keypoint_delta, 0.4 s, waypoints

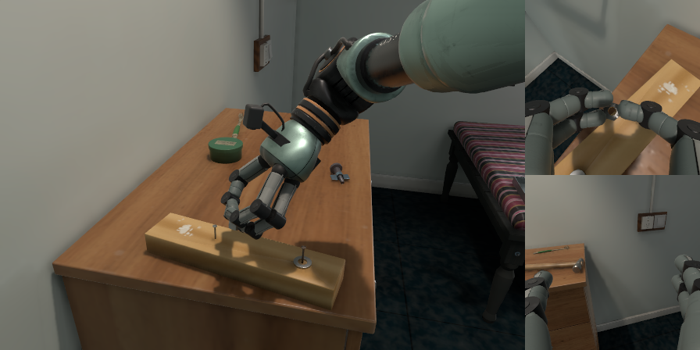R 562 203 1104, -90 7 44, 44 -1 90, 126, tips 0 -75 146, 12 74 147, -12 74 147. L -36 268 410, -64 71 -30, -37 6 93, 7, tips 0 14 130, 12 -8 129, -12 -14 131. Camera 1311, 1 44 90, 100 -1 0

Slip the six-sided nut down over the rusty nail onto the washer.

R500500500 L554500500537518470536516485t500497498i500500500m500505498
